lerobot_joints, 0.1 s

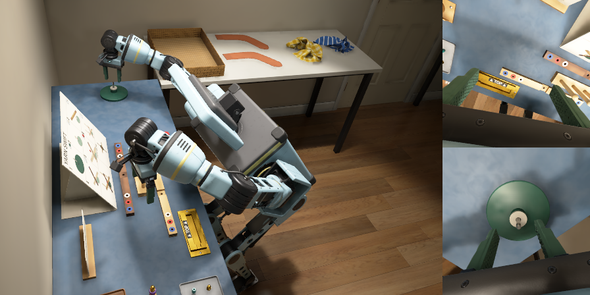R joints 9 96 49 57 83 -110 -79, 377 -751 100, 0 0 -100, 75 -66 0, 56. L joints 164 19 -95 67 120 -110 51, 556 131 265, 0 0 -100, 0 -100 0, 110. Torso joints 227. Base. Camera 834 898 1147, -44 -62 -65, -86 49 12
{"right_j1.pos": 9.1, "right_j2.pos": 96.2, "right_j3.pos": 49.1, "right_j4.pos": 57.3, "right_j5.pos": 83.2, "right_j6.pos": -110.1, "right_j7.pos": -78.7, "right_grip.pos": 51, "left_j1.pos": 164.4, "left_j2.pos": 19.4, "left_j3.pos": -95.1, "left_j4.pos": 66.5, "left_j5.pos": 119.7, "left_j6.pos": -109.9, "left_j7.pos": 50.9, "left_grip.pos": 100, "t1.pos": 227.2, "forward.pos": 0.0, "left.pos": 0.0, "turn_left.pos": 0.0}

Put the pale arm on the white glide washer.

{"right_j1.pos": 11.3, "right_j2.pos": 95.1, "right_j3.pos": 50.0, "right_j4.pos": 61.6, "right_j5.pos": 82.3, "right_j6.pos": -112.9, "right_j7.pos": -75.5, "right_grip.pos": 51, "left_j1.pos": 164.4, "left_j2.pos": 19.5, "left_j3.pos": -95.1, "left_j4.pos": 66.6, "left_j5.pos": 119.7, "left_j6.pos": -109.9, "left_j7.pos": 50.9, "left_grip.pos": 100, "t1.pos": 227.1, "forward.pos": 0.0, "left.pos": 0.2, "turn_left.pos": 0.0}
